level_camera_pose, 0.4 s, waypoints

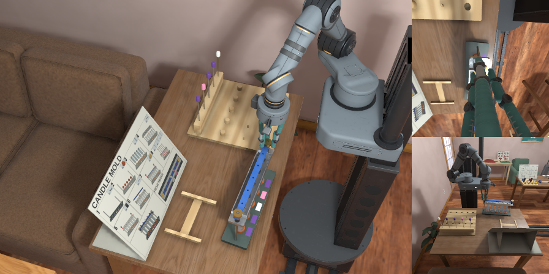R 199 1304 1022, -1 100 0, 90 1 44, 28. Base. Camera 1498, -1 78 62, 100 1 0
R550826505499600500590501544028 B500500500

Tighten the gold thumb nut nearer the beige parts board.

R550826505499600500590501543039
